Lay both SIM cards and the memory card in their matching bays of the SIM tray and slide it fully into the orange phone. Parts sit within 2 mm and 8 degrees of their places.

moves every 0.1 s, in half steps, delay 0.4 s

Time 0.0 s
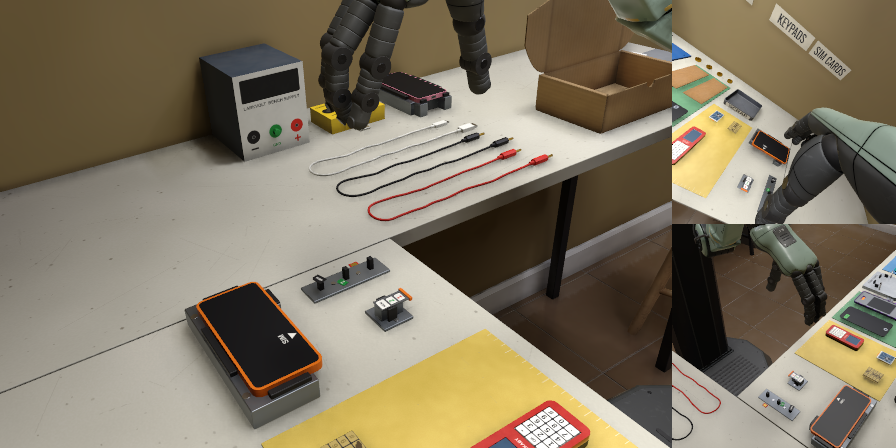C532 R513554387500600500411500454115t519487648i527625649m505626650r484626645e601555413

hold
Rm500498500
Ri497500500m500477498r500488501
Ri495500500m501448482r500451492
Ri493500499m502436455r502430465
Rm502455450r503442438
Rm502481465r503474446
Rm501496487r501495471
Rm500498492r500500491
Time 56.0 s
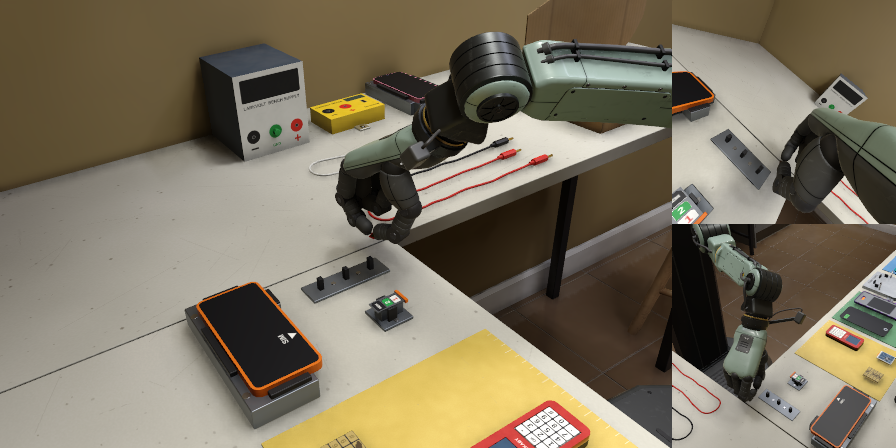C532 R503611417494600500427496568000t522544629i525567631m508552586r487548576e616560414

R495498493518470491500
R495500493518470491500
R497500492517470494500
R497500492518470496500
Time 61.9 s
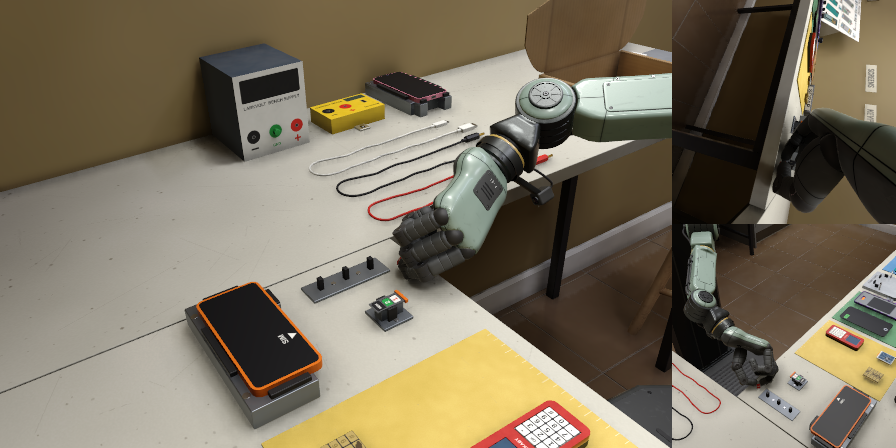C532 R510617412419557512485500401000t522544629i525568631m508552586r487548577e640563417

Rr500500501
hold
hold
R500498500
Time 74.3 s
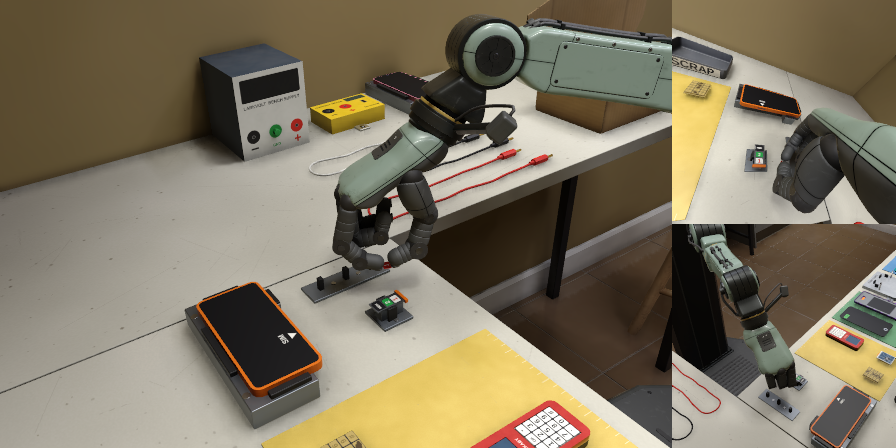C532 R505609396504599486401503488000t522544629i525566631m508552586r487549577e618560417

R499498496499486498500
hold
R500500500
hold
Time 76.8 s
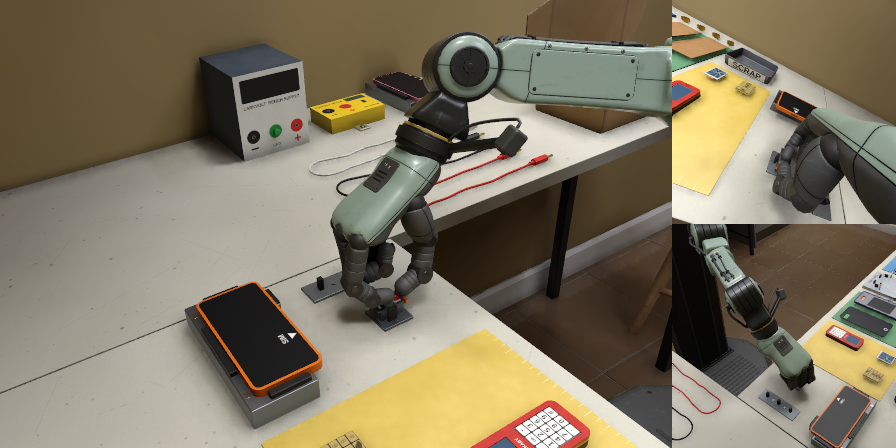C532 R507614387510599488409504458000t522544629i525566631m508552586r487549577e612559416

Rt500499500i500501500
hold
Rt501498500i500503500
Rt500496500i499506500m500500502r500500502
Rt500497500m500500503
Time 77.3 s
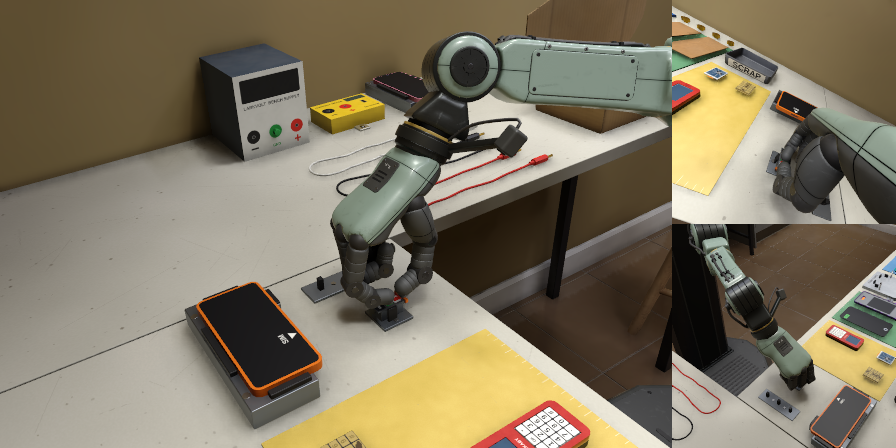C532 R507614387510599488409504458000t522544629i525566631m508552586r487549577e612559416

Rt500499500r500499502
hold
Rm499500501r500500501
Rr500500501
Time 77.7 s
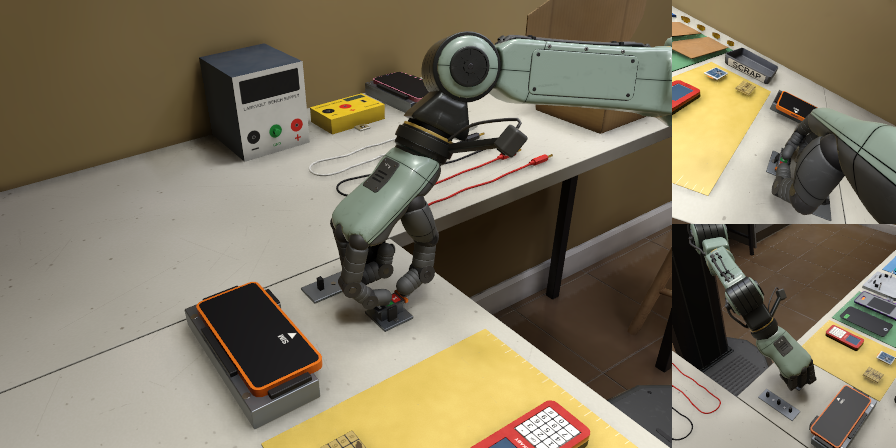C532 R507614387510599488409504458002t522541629i524571631m508552587r487549578e612559416

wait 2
R497492499500500504500
R494486496498500511500
R491488493497502520500
R488494490497504527500
R483494489497504531500
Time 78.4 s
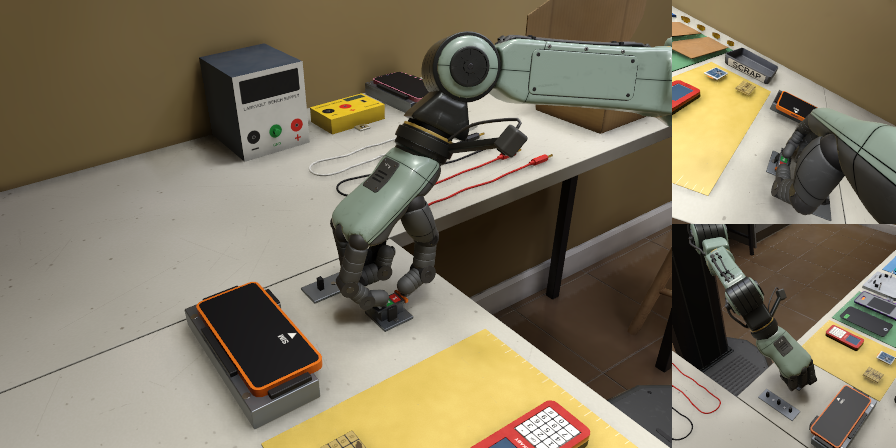C532 R507614387510599488409504458003t522540629i524573631m508552589r487548580e612559416

R483494489497502531500
R483494489497502531500
R484496491497504531500
R486500492495504527500
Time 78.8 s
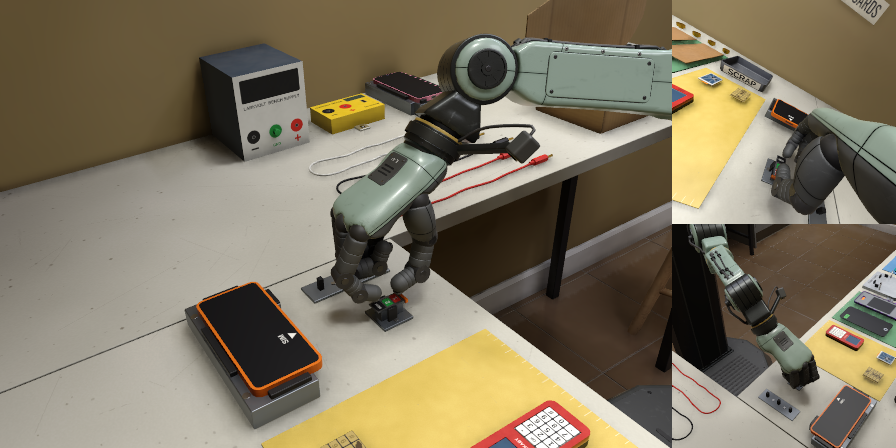C532 R504611386496599486409491459003t522540629i524573631m508552589r487548580e617560416

R491506493497502520500
R494508496499500513500
R497510499500500504500
R498508501
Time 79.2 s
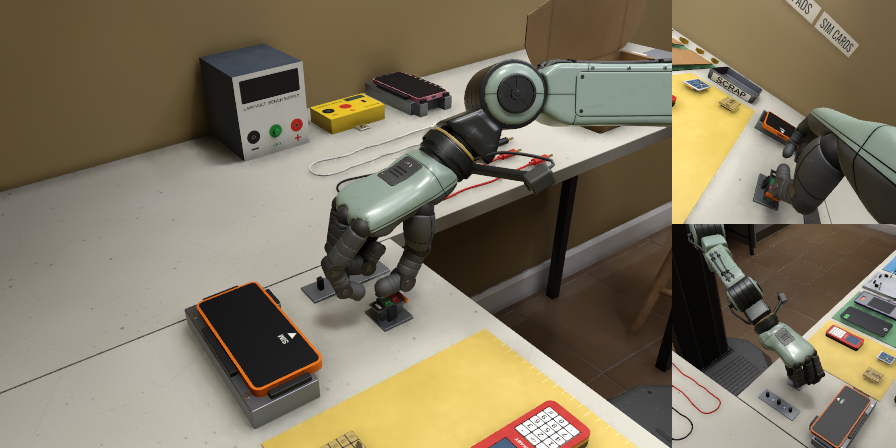C532 R499609383472595484413469462003t522540629i524573631m508552589r487548580e624561416

R499504498
R500504494
R501504491
R499504496
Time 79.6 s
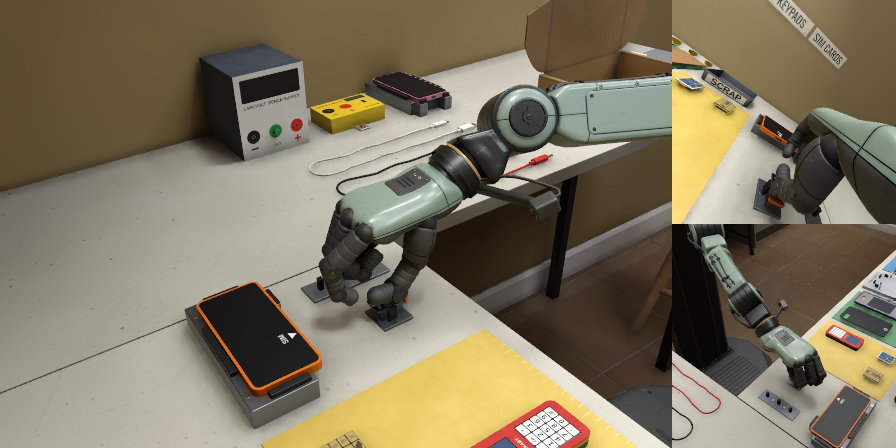C532 R497611383463591484417459463003t522540629i524573631m508552589r487548580e627562416

R497502503
R495502508
R495502508t500499500
R498504501
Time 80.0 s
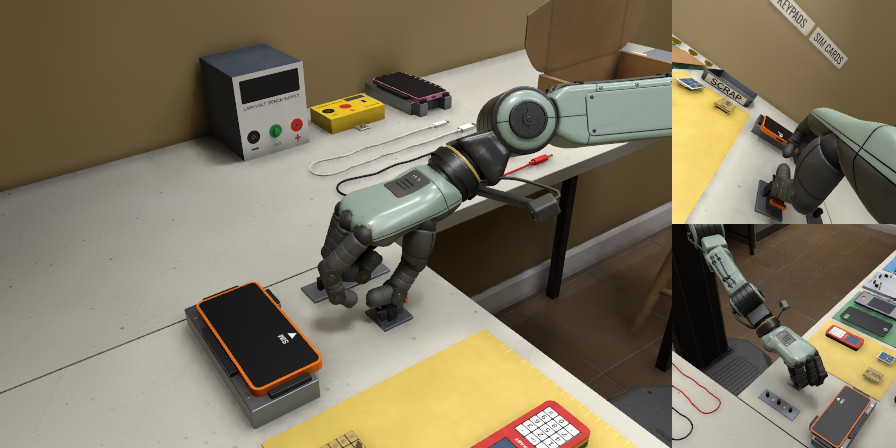C532 R497611382463591484416459463003t522541629i524573631m508552589r487548580e626562416

R502504493
R503504490
R503504490
R501502497
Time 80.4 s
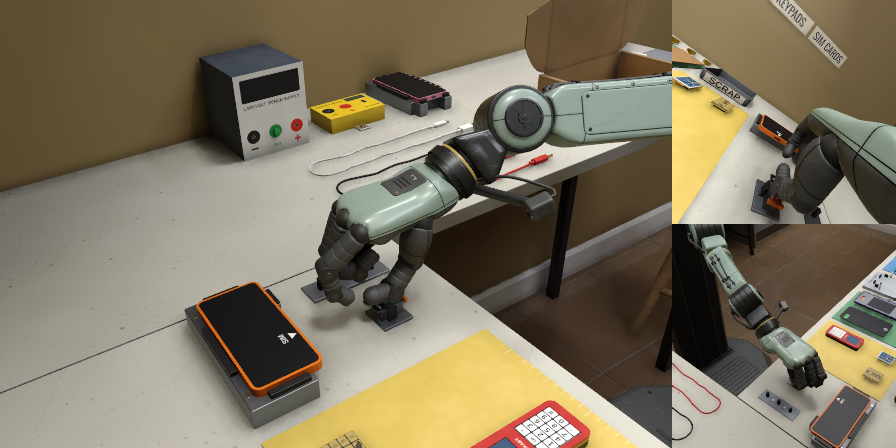C532 R496611383463591484416460463003t523541629i524573631m508552589r487548580e625562416

R497502503t500499500
R497498503
R498494501
hold
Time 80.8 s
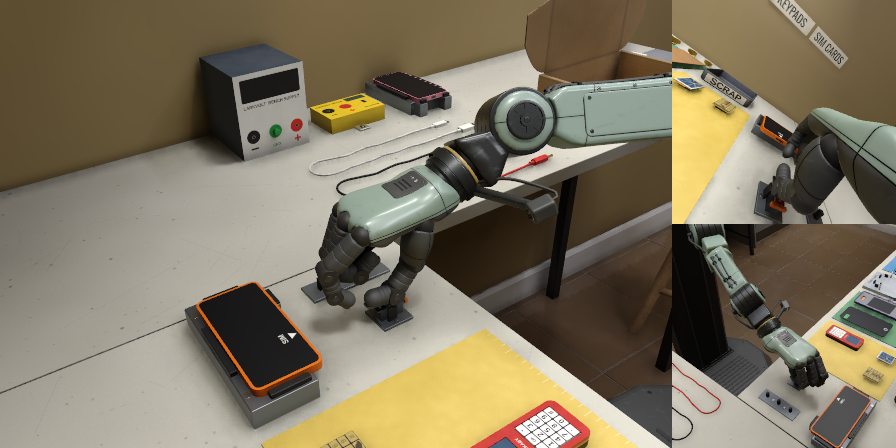C532 R496611382463591484416460463003t522541628i524573631m508552589r487548580e626562416

hold
hold
R499486498504500492500
R497472499507500485500
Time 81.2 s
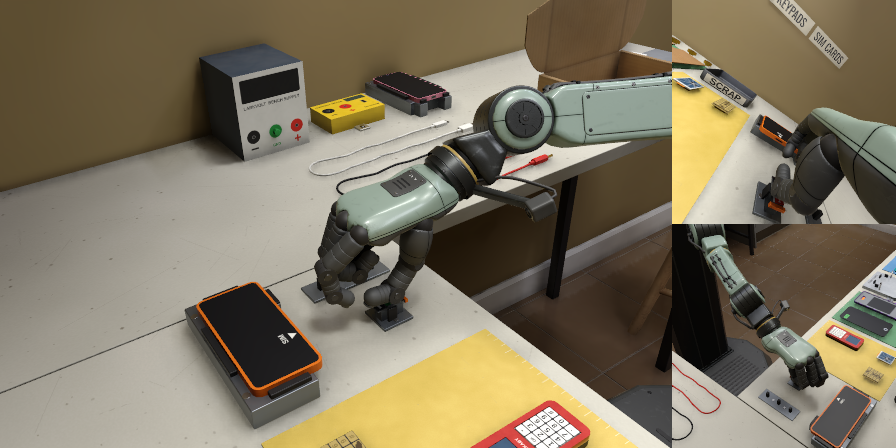C532 R496611382463592484416460463004t522540628i524573631m508552589r487548580e625562416

R495468498511500477500t500501500
R495472498513500472500
R493474498512500474500
R496478500511500479500
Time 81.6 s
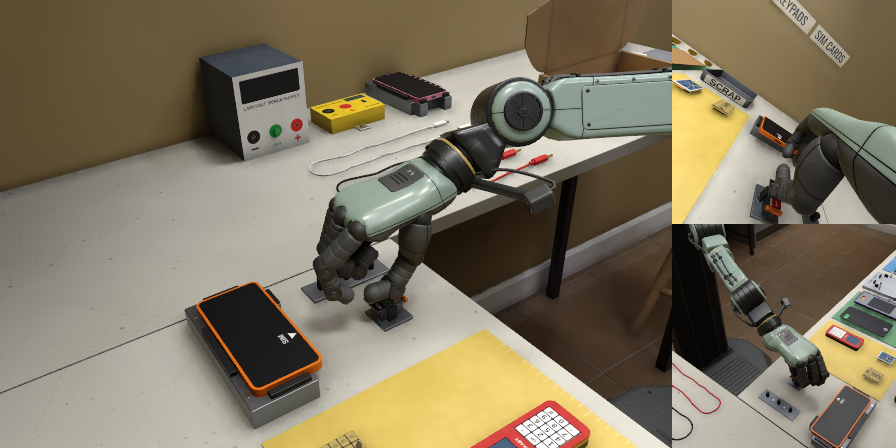C532 R496609382465592485415462463004t522540628i524573631m508552589r487548580e625561416

R500488500506500487500
hold
hold
hold
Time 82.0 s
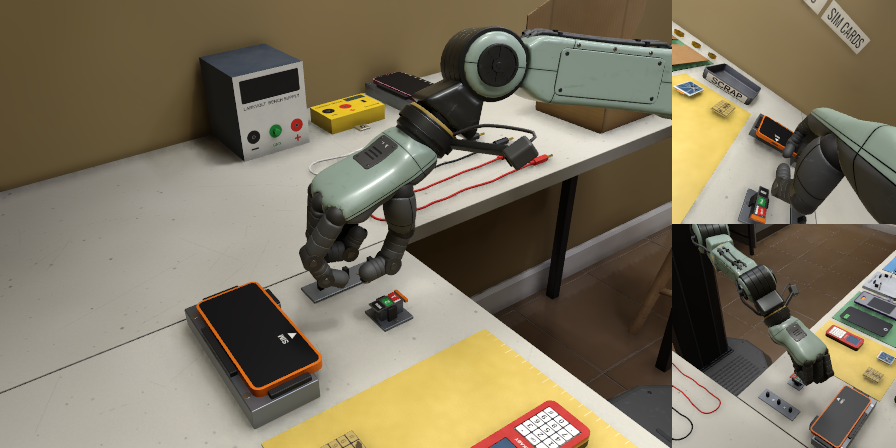C532 R495603382485599493410483460003t522541628i524573631m508552589r487548580e616560414

hold
Rt500496505i499505506
Rt500485515i496521517
Rt501462520i495540518
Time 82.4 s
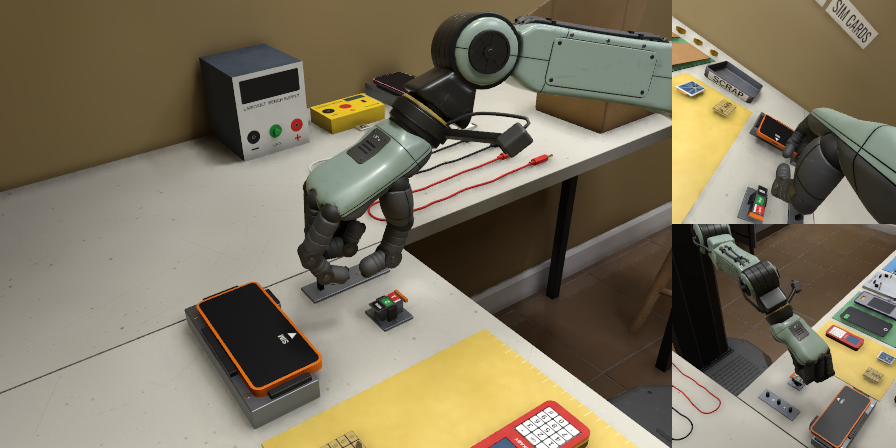C532 R496602382488599495409487460003t522541628i524573631m508552589r487548580e612559414

Rt499458514i498540509
Rt499465503i500528499
Rt497482498
Rt498492498
hold
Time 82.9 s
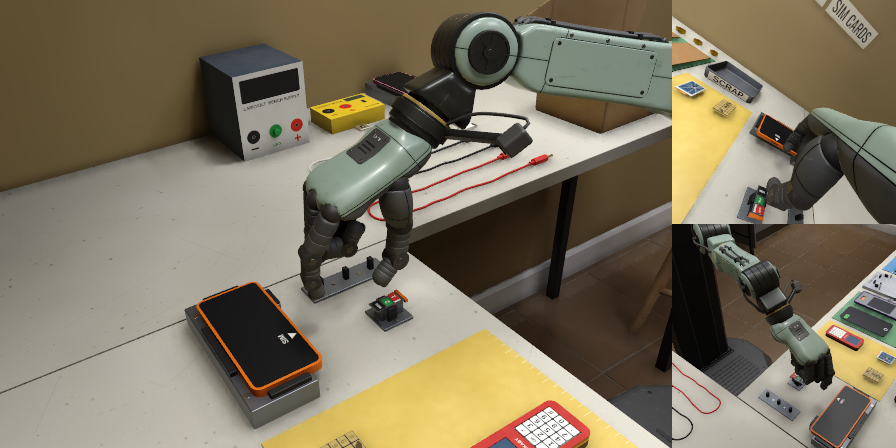C532 R496602382488599495409487460033t523523644i519597649m508552589r487548580e612559414

hold
Rt500499500
hold
R503500501497504499500t500502501i500498501
R506500504493514498500
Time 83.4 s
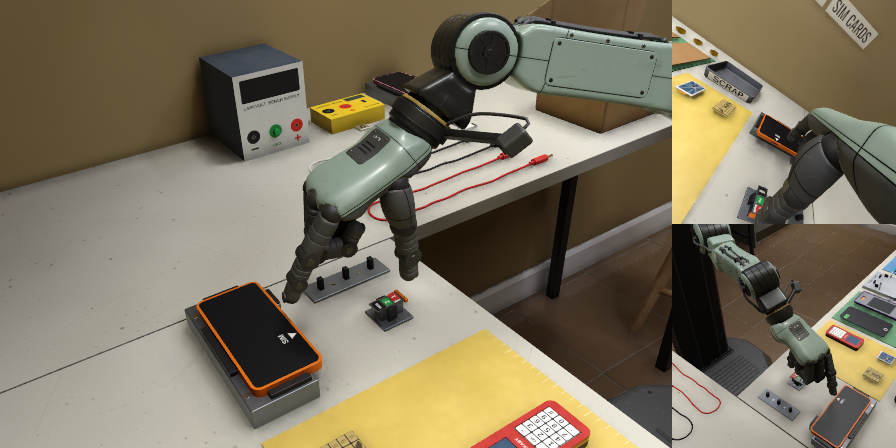C532 R496602382488599495409487460082t520488647i519625648m507552589r487548580e612559414

R509502507489520498500t500504501i500496501
R512504509489522498500i500497501
R512504509488524496500t500505500i500499500
R512502509486524497500i500497500
R512502509487524499500t500501501m500500499r500500499
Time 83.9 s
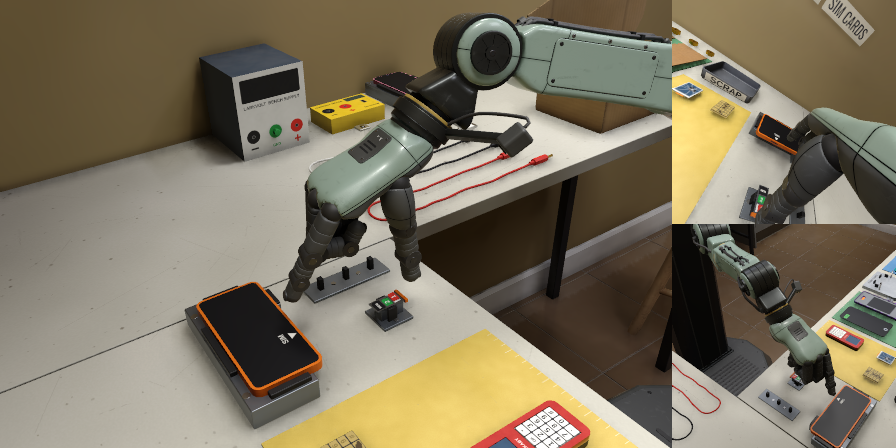C532 R496602382489599493407487465081t520488648i519624649m507552589r487548580e614559414

R512504509489524498500t500501500i500503499m501500500r500501500
R512504509488524496500t500505500i500503498r500500501
R512504509488524496500t500504500m500500501r500500501
R511504507487522499500t500504500i500499499
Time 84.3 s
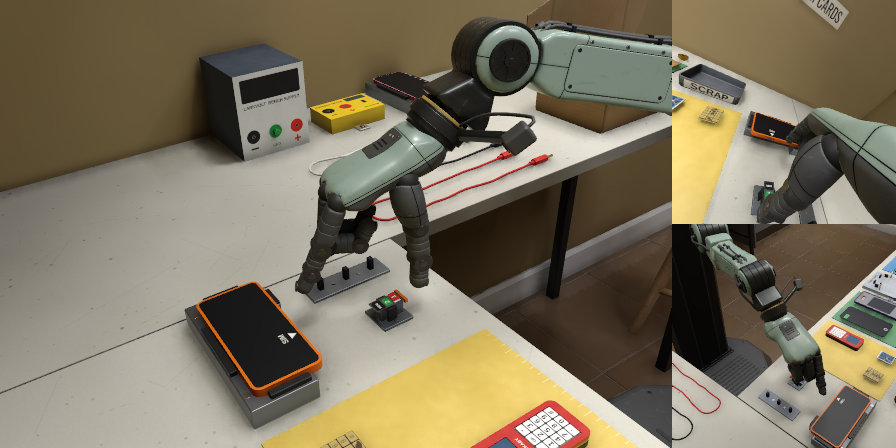C532 R499602384489598485402486483072t520494649i520617651m507552589r487548580e618560415

R514504508487522499500i500499499
R514502508487524499500t500501500i500508498m500500499r500500498
R512502509487524500500i500511497m500501500r500500499
R514506508489522500500t499504500i499507498
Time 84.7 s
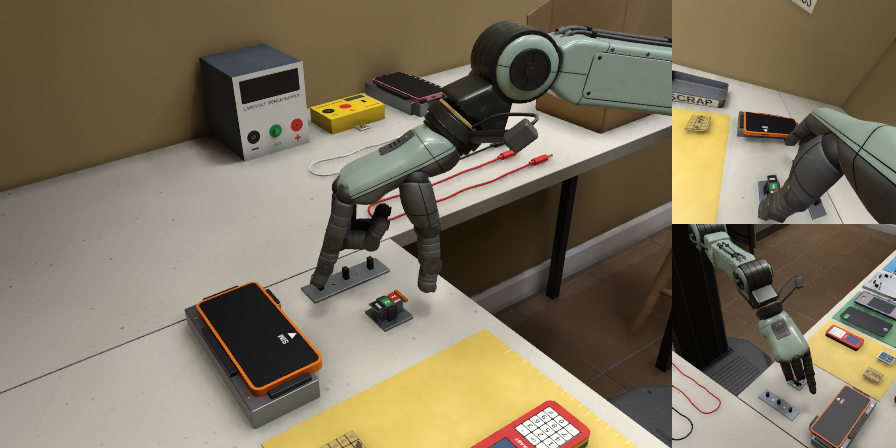C532 R501603385487597477401488503066t520498649i520613652m508552589r487548580e623561415

R513504506487522500500i499499499r500500501
R513502506488524502500t500507500i500496499
R514504508488524502500t500504500i500498498m500499500
R514504508488524502500t500504500
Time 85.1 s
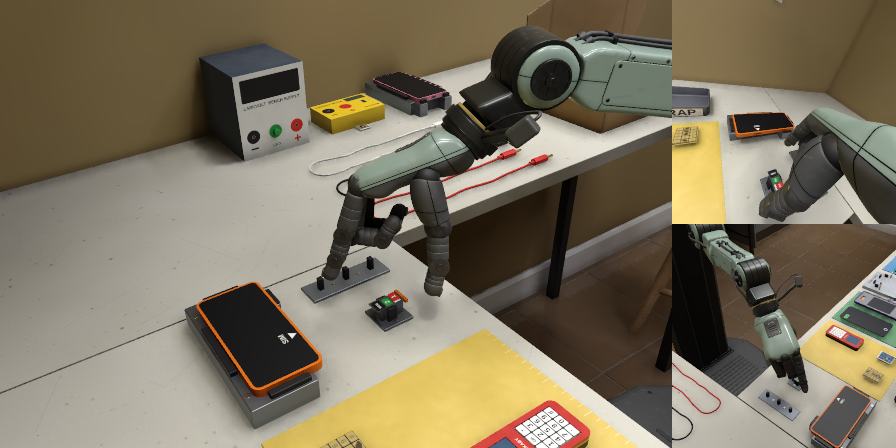C532 R504604387483594470403490522065t520499649i520614652m508552589r487549579e628562416

R514504508489522504500t500503500i500498499
R513504506489522504500t500506500i500494500
R515506507487524505500t500503500i500491500
R513504506488524507500t500505500i500490500
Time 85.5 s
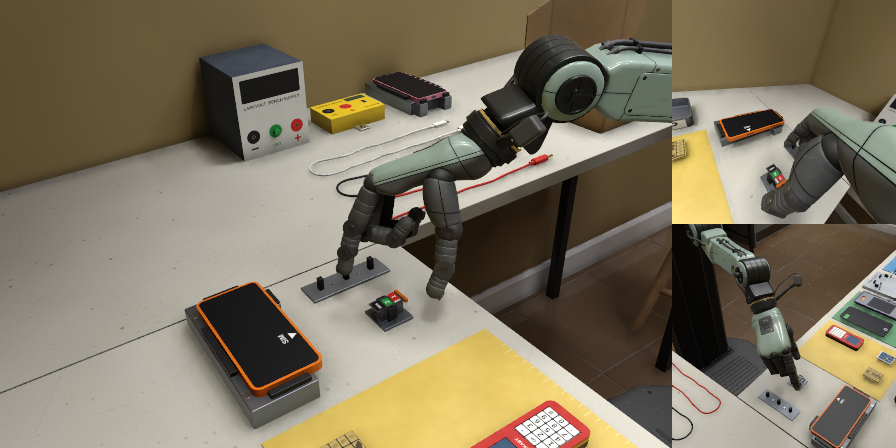C532 R507604388476590465409491540056t520506649i520608651m508553590r487549580e634562417

R513504506489524506500i500497500
R515504507489524506500t500506500i500496500
R515504507488524507500t500503500i500496500
R513506506488524507500t500504500
